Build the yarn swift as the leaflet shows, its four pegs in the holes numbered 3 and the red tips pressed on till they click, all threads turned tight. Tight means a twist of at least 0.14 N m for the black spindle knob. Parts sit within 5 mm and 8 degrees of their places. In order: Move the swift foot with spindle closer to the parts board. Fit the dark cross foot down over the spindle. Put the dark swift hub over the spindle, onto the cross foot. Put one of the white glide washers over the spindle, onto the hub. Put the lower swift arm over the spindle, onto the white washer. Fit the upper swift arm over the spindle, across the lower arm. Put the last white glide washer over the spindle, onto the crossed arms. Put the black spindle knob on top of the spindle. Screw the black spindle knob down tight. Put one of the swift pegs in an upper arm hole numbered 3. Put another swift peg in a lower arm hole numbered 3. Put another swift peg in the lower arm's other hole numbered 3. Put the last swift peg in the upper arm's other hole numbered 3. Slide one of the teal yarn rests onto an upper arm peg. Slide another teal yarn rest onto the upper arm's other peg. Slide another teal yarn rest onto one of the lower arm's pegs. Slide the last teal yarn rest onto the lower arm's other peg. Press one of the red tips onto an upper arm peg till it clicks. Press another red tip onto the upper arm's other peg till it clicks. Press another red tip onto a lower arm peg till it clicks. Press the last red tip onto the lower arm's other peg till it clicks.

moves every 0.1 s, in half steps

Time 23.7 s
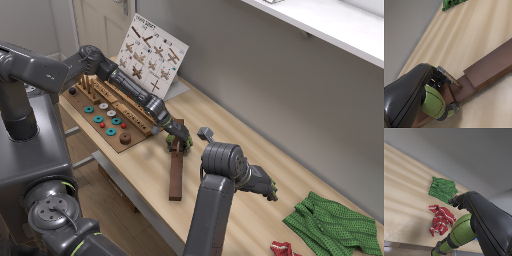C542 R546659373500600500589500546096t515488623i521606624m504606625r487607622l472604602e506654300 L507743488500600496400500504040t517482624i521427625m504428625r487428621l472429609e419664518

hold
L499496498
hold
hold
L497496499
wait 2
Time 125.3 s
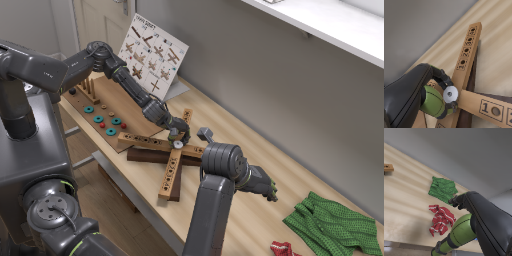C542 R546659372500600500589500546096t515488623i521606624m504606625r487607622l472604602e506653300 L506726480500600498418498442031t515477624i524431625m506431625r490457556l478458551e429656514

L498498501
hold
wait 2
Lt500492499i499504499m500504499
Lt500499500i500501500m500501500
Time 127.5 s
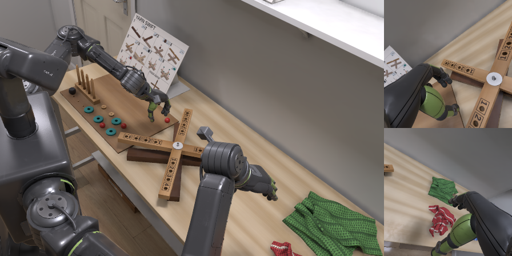C542 R546659373500600500589500546096t515488623i521606624m504606625r487607622l472604602e506652299 L483706498501600498433499426046t515483625i524423626m507422625r490460566l479460559e405647522

L411480565501478502500
L409480566501480502500
L409484566501480502500
L409488566501476502500
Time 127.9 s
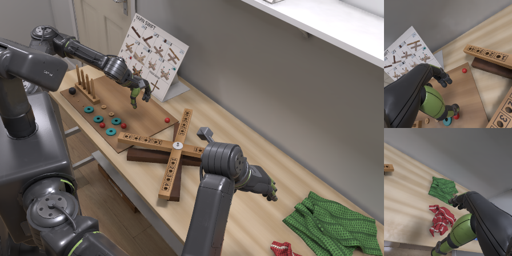C542 R545659373500600500589500546096t515488623i521606624m504606625r487607622l472604602e506653299 L464702512501600498445499416046t515483625i524423626m507422625r490460566l479461560e382650523

L409492566500472500500
L409494566500472500500
L409496564501474502500
L410498564501476502500e417524464
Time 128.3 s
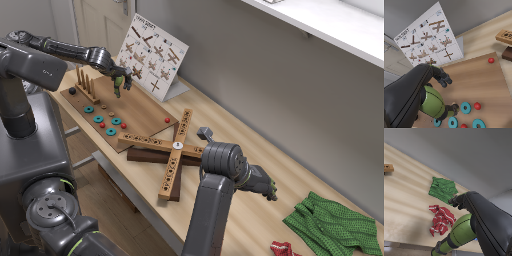C542 R546659373500600500589500546096t515488623i521606624m504606625r487607622l472604602e506653300 L444701526501600498463499407046t515483625i524423626m507422625r490460566l479461560e361654517

L409498564501476502500e422528459
L409498564501476502500e430530458
L409496566500476500500
L410498564500476500500
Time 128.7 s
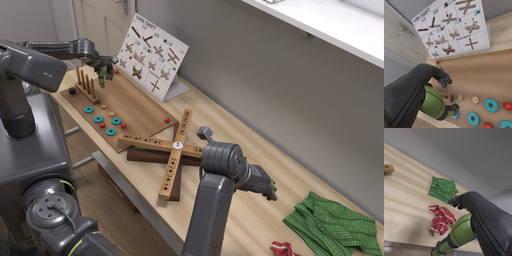C542 R545659373500600500589500546096t515488623i521606624m504606625r487607622l472604602e506653300 L425701540502600498480498402046t515483625i524423626m507422625r490460566l479461560e346660508

L410500564501476502500
L410498564501476502500
L410498564500476500500e467516467
L410498564500476500500e470516470
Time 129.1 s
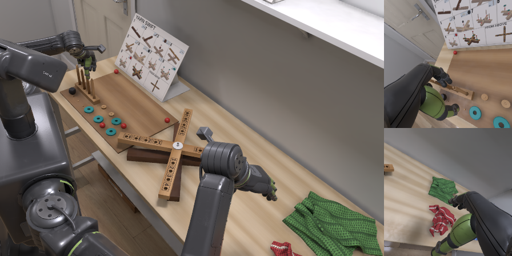C542 R545659373500600500589500546096t515488623i521606624m504606625r487607622l472604602e506653300 L409702553502600498496498400046t515483625i524423626m507422625r490460566l479461560e336663500

L410498564503474501500e481512478
L412502563503472501500
L417508558500472500500
L427522552500472500500
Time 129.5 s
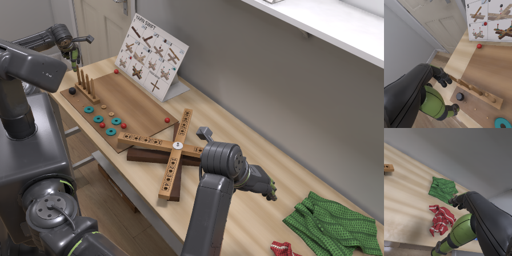C542 R545659373500600500589500546096t515488623i521606624m504606625r487607622l472604602e506653300 L388703568502600498518498402046t515483625i524423626m507422625r490460566l479461560e333664496

L437544545501476502500
L449568537501486502500e498508496
L463586526503492501500e498510496
L480590514503494501500e503510501
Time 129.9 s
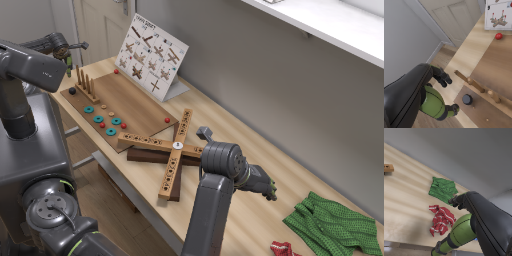C542 R545659373500600500589500546096t515488623i521606624m504606625r487607622l472604602e506653300 L378720575502600498529498404046t515483625i524423626m507422625r490460566l479461560e333665496

L493578503503494501500
L500558500
L501534497
L501512497
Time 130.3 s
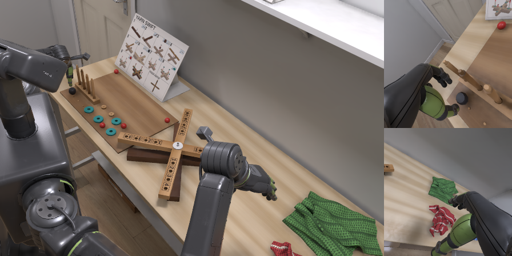C542 R545659373500600500589500546096t515488623i521606624m504606625r487607622l472604602e506653300 L377731576502600499531499405046t515483625i524423626m507422625r490460566l479461560e334666497

hold
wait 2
L502498499
L502504499
L504516498
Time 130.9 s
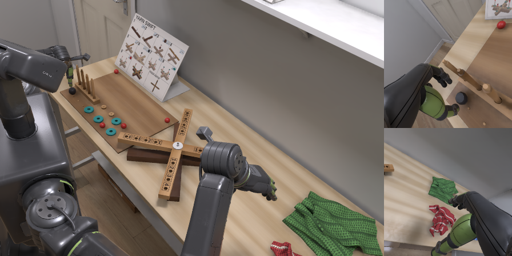C542 R545659373500600500589500546096t515488623i521606624m504606625r487607622l472604602e506653300 L378731576502600499531499405046t515483625i524423626m507422625r490460566l479461560e334665497

L503528497500498500500
L501536497
L499538498e508506507
L499536498e507508506
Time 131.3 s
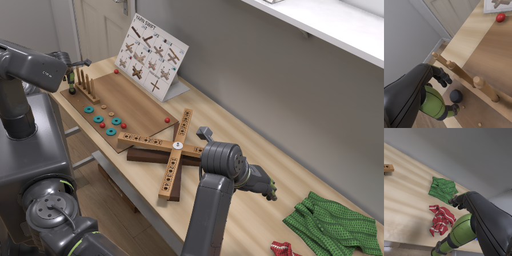C542 R545659373500600500589500546096t515488623i521606624m504606625r487607622l472604602e506653300 L378739575502600499532498405046t515483625i524423626m507422625r490460566l479461560e336666499

L501530497
L502518499
L499510498
hold
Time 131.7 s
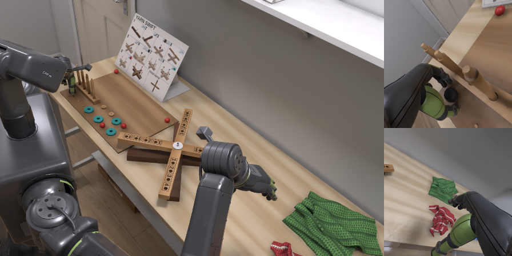C542 R545659373500600500589500546096t515488623i521606624m504606625r487607622l472604602e506653300 L378744575502600499532498405046t515483625i524423626m507422625r490460566l479461560e337666500

hold
Lt500495500i500505500m500505500
hold
Lt500495500i500506500m500505500
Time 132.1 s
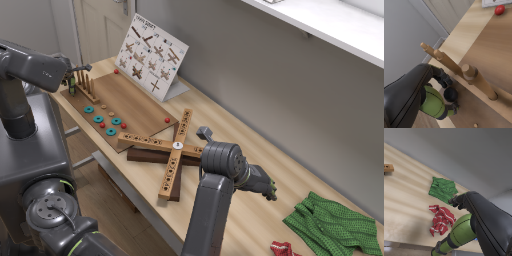C542 R545659373500600500589500546096t515488623i521606624m504606625r487607622l472604602e506653300 L378744575502600499532498405039t515480625i524426626m507426625r490460566l479461560e337666500

Lt500495500i500506500m500505500
Lt500496500i500506500m500505500
Lt500495500i500506500m500505500
Lt500495500i500506500m500505500
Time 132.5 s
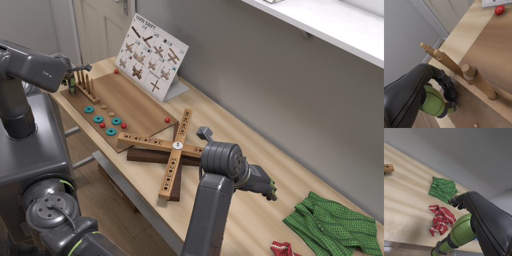C542 R545659373500600500589500546096t515488623i521606624m504606625r487607622l472604602e506653300 L378744575502600499532498405030t515476625i524432626m507431625r490460566l479461560e337666500

Lt499500500i500501500m500502500
Lt500492498i499504499m499503499r500500499l500500499
Lt501484496i499507498m499506498r500500497l500500497
Lt502477493i498510496m499508496l501500497
